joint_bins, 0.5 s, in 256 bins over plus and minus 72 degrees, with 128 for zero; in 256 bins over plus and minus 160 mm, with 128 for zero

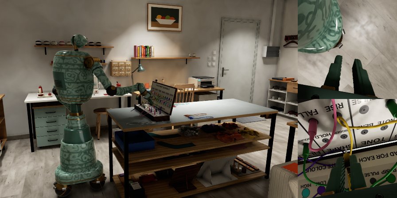R joints 0 41 16 89 48 -71 39, 445 -597 912, 53 -30 -80, 49 87 -1, 10. L joints -13 10 -16 59 27 -60 27, 106 259 554, -19 0 -98, -1 100 0, 20. Torso joints 419. Base. Camera -1311 -1936 1404, 77 60 -20, 62 -79 1

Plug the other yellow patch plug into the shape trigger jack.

129 127 127 124 125 133 126 0 128 128 128 128 128 128 128 46 128 128 128 128
